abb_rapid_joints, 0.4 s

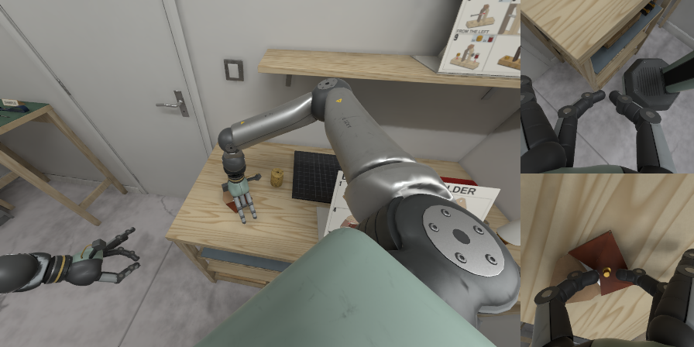R joints 97 38 -118 102 -65 1 -19, 511 -215 14, 0 0 -100, -99 15 0, 22, tips 0 -20 129, 23 103 129, 0 19 131, -23 103 129. L joints 50 56 -57 100 -72 13 120, 482 182 48, -6 -63 -77, -99 11 -1, 5, tips 0 12 145, 23 -102 129, 0 -10 146, -23 -103 129. Torso joints 727. Base. Head -35 47. Camera 120 -45 633, 56 -39 -73, -57 -82 0
T_ROB_R: MoveAbsJ [97.0,37.9,-118.2,101.8,-65.3,0.7,-18.6], vmax, fine, tool0;
T_ROB_R: g_MoveTo 21.9;
T_ROB_R: Set_thumb [0.0,-20.4,129.0];
T_ROB_R: Set_index [23.0,102.7,129.2];
T_ROB_R: Set_middle [0.0,19.1,130.6];
T_ROB_R: Set_ring [-23.0,102.6,129.1];
T_ROB_L: MoveAbsJ [50.2,56.5,-56.7,99.9,-72.0,13.4,119.8], vmax, fine, tool0;
T_ROB_L: g_MoveTo 4.7;
T_ROB_L: Set_thumb [0.0,12.0,144.9];
T_ROB_L: Set_index [23.0,-102.2,129.3];
T_ROB_L: Set_middle [0.0,-10.4,146.4];
T_ROB_L: Set_ring [-23.0,-102.6,128.8];
Set_torso [727.3];
Set_base [0.0,0.0,0.0];
Set_head [-35.1,47.0];

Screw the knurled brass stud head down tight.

T_ROB_R: MoveAbsJ [95.6,37.5,-118.6,100.9,-64.4,-0.1,-19.1], vmax, fine, tool0;
T_ROB_R: g_MoveTo 21.8;
T_ROB_R: Set_thumb [0.0,-20.5,129.0];
T_ROB_R: Set_index [23.0,102.6,129.3];
T_ROB_R: Set_middle [0.0,19.3,130.3];
T_ROB_R: Set_ring [-23.0,103.0,128.3];
T_ROB_L: MoveAbsJ [50.3,56.3,-56.8,99.6,-72.1,13.4,119.7], vmax, fine, tool0;
T_ROB_L: g_MoveTo 4.9;
T_ROB_L: Set_thumb [0.0,11.8,144.6];
T_ROB_L: Set_index [23.0,-103.0,129.6];
T_ROB_L: Set_middle [0.0,-10.2,146.6];
T_ROB_L: Set_ring [-23.0,-102.6,128.7];
Set_base [-0.1,-0.1,0.0];
